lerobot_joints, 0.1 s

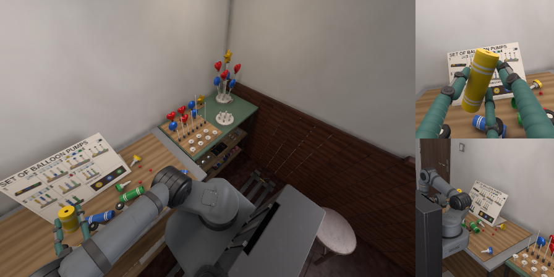R joints -32 -71 64 108 -112 112 -79, 416 403 266, 100 -5 0, -4 -83 56, 59. Torso joints 807. Base. Camera -6 116 846, 45 -44 -78, -70 -71 0
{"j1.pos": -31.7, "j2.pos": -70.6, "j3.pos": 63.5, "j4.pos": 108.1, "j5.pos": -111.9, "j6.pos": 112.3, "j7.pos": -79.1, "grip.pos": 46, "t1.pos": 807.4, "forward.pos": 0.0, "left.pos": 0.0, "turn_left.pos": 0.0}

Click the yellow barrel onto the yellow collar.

{"j1.pos": -33.6, "j2.pos": -70.3, "j3.pos": 63.2, "j4.pos": 112.9, "j5.pos": -121.7, "j6.pos": 112.3, "j7.pos": -86.0, "grip.pos": 39, "t1.pos": 807.7, "forward.pos": -0.1, "left.pos": 0.2, "turn_left.pos": 0.0}
